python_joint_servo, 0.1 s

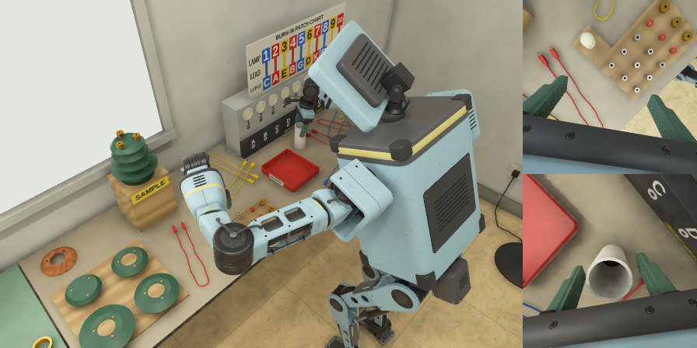R joints 84 25 -51 75 61 -93 -23, 616 -173 96, 11 18 -98, 87 -49 0, 70. L joints 134 83 -106 108 101 -81 -33, 440 434 207, 12 -20 -97, -85 -53 1, 110. Torso joints 426. Base. Camera -359 894 1163, 56 -48 -68, -67 -74 -3
right.servo_j([1.472, 0.436, -0.897, 1.317, 1.068, -1.624, -0.406])
right.gripper.move(0.070)
left.servo_j([2.338, 1.454, -1.850, 1.894, 1.764, -1.418, -0.578])
left.gripper.move(0.110)
torso.move(0.426)
base.move(0.000, 0.000, 0.000)

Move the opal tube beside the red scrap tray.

right.servo_j([1.459, 0.434, -0.900, 1.309, 1.060, -1.607, -0.413])
